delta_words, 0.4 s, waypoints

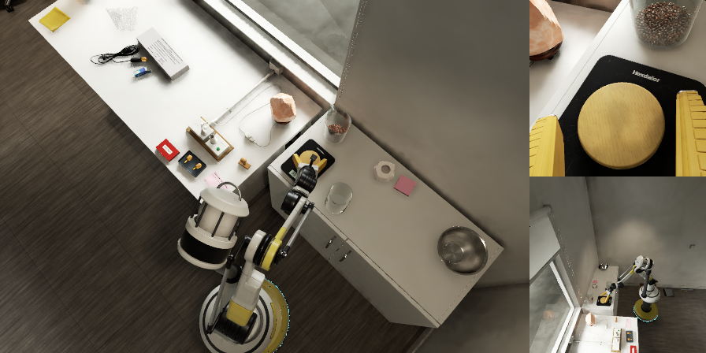R 132 1590 657, 14 71 69, 98 0 -20, 111. Camera 1649, -5 94 34, 100 5 0

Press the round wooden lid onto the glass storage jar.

R right 1 down 22 away 3 tipaway 0
